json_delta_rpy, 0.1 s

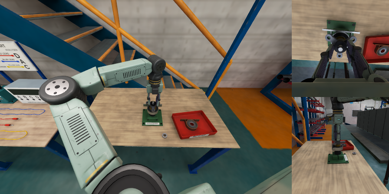R 624 -216 166, -1 0 -100, -28 -96 0, 37. Base. Camera 234 -28 602, 69 -25 -68, -34 -94 0

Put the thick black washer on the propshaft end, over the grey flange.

{"arm": {"grip": 0.24}}
